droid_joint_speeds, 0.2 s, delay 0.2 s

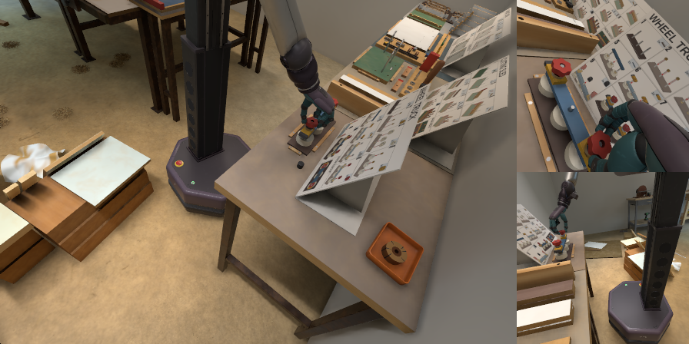R joints 43 77 35 107 152 6 123, 475 33 923, 0 0 -100, 65 76 0, 32, tips 15 23 124, 24 70 125, 6 70 125, -10 43 56, -22 42 51. Torso joints 926. Base. Camera 794 -542 1412, -40 48 -78, 61 77 17

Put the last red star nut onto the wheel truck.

[0.62, 0.57, 0.85, -0.45, -1.23, -1.57, -0.44, 0.59, 0.003, -0.024, 0.002, -0.003, 0.024, 0.001, 0.000, 0.028, 0.002, 0.000, 0.000, 0.000, 0.000, 0.000, 0.000, -0.003, 0.000, 0.000, 0.00]
